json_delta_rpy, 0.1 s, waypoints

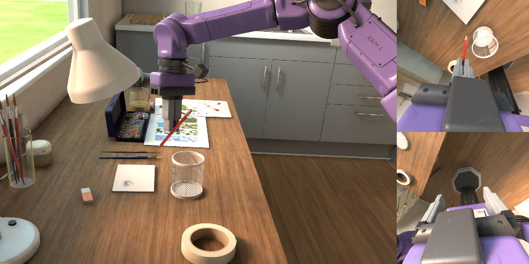R 359 5 398, 0 0 -100, 0 -100 0, 94. L 569 394 197, -15 14 -98, -21 -97 -10, 6. Camera -74 1011 548, 62 -69 -38, -72 -69 6

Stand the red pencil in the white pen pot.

{"right": {"position": {"x": 0.1, "y": -0.2, "z": -0.2}}, "left": {"position": {"x": -16.1, "y": -52.5, "z": -1.7}, "rotation": {"roll": -2.9, "pitch": 13.8, "yaw": -11.1}, "grip": 0.00}}
